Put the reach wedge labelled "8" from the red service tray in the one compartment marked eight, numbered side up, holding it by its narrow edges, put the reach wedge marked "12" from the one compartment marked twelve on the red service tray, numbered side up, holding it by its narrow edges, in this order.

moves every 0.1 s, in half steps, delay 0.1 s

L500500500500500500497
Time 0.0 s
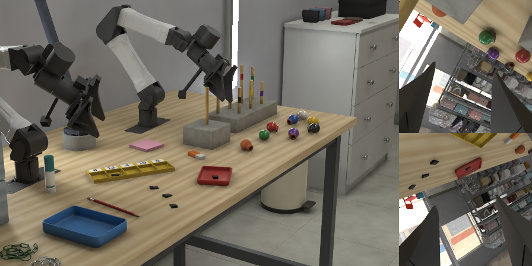C516 R436616665583554511506471596075 L522626764567559454535529589075

R500498496500502500500 L496482498500504500500
R498494489498506501500 L492456493501508497496
R498488480497510499500 L489434488503512498500
R498480473496514500500 L488426484506514499494
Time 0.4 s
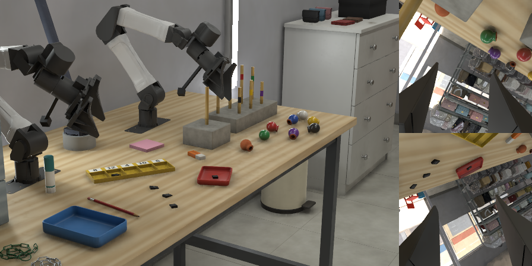C516 R436616664583555509508472596075 L521622764565560453537529588068

R498472464495518499500 L484422468507518500500
R494468462495522499500 L478420446510522501494
R489468458494526497500 L476426422513526502500
R488468456494526497500 L477440400514532501493
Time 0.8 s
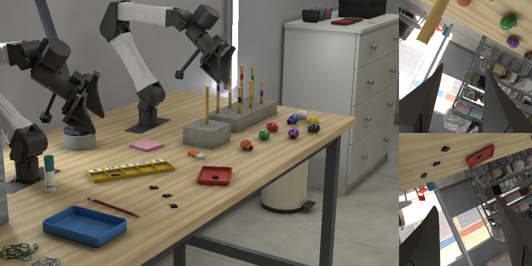C516 R435612658584554498519475595075 L518608756559562449547525585056

R487466457494526497500 L478464386516536500500
R484464456492526498500 L481484375516538500494
R481464460493526500500 L483500371515540498500
R481468467495522499500 L490512372514540496494
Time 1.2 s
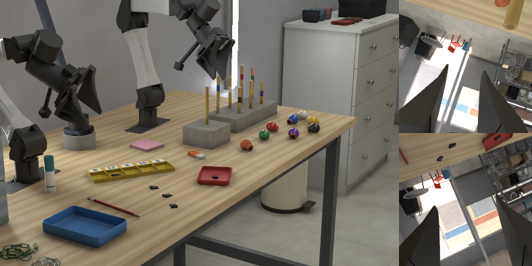C516 R433606650584552482533479592075 L514602735546567442566518573043

R483476475497518499500 L490524372513540495500
R487482482497514499500 L488532368511542496491
R491486489 L487540369511542496500
R494490494 L485548375514540496500
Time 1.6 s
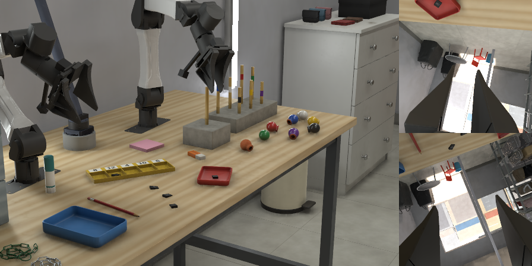C516 R431603646582551473541481589075 L512607712531572438583511555028

R495494496500504500500 L486556379514540496500
L482564381512540497500
L484572389512540497500
L485576402511536496500
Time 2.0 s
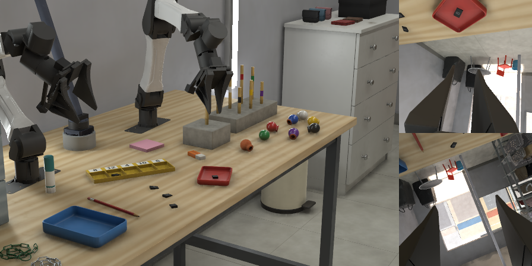C516 R430602645581551472542481589075 L510617690518576438594505534028

L489580416510532497500
L491580429507528496500
L495580447505522497500
L497580467506518499500
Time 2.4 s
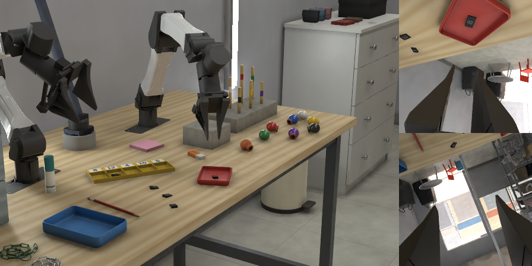C516 R430602645581551472542481589075 L509631675509579440599501517028

L498568480504512500500
L497554483502510499500
L496536486
hold
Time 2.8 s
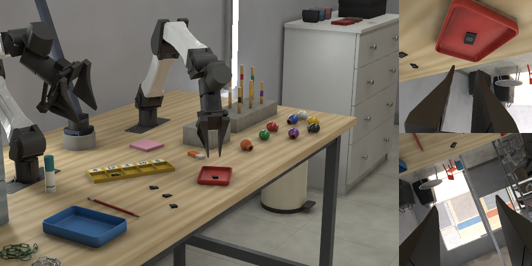C516 R430602645581551472542481589075 L509641672506580441599500511028

hold
L493524500
hold
L497524495
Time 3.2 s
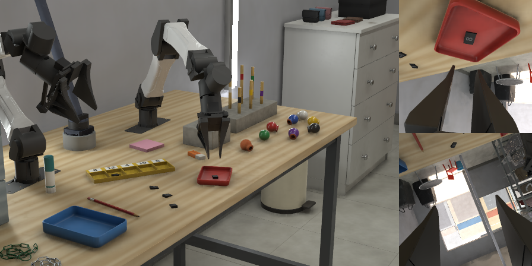C516 R430602645581551472542481589075 L509641672507580441599500511028

L505522488499502503500
L506534487500500504500
L504548491500502504500
L504554495500500504500
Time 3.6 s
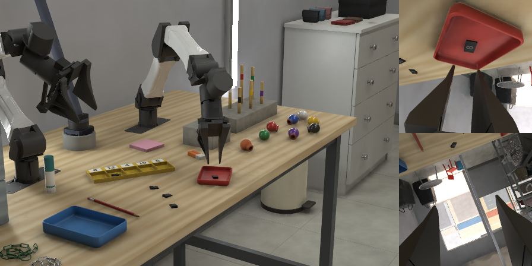C516 R430602645581551472542481589075 L510646671505581442599501510028

L507550496499500505500
L506546499500500504500
L503546501
L500542504
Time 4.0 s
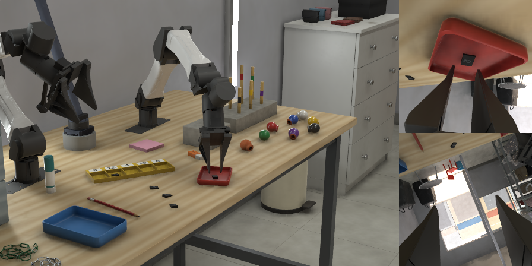C516 R430602645581551472542481589075 L510651670504580440599503510028

L501534506505500504500
hold
hold
L502512503501500502496
L506502503500500500483
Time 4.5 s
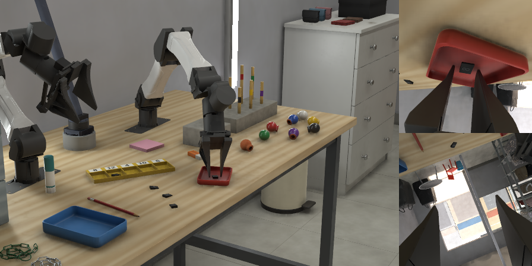C516 R430602645581551472542481589075 L511653670504581441599503510028

L506502503
L502498503
L487478498498506501500
L472456495497512499496
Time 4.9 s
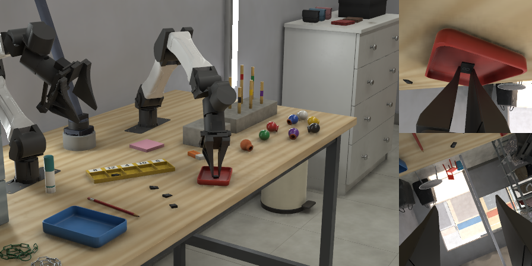C516 R430602645581551472542481589075 L511653670504580441599503510014

L452446500497518499500
L428442500497524499500
L406440494496532500500
L390444494496538500500
